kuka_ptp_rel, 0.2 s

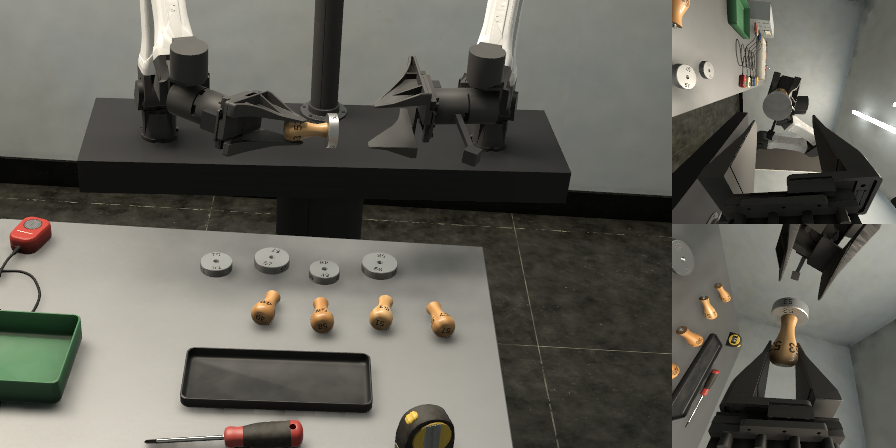R joints 17 -6 153 -54 51 78, 360 -63 234, 56 83 -3, -13 13 98, 33. L joints 18 -7 155 -59 24 -78, 352 61 242, 11 -99 1, 19 3 98, 75. Camera 1859 -113 1035, -84 7 -54, 4 100 5

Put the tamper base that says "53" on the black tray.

R: PTP_REL {A1 -3.14, A2 1.42, A3 -7.20, A4 8.56, A5 -2.86, A6 -7.03}
R: GRIP(28.6)
L: PTP_REL {A1 -4.77, A2 0.99, A3 -0.31, A4 0.27, A5 -4.63, A6 0.00}
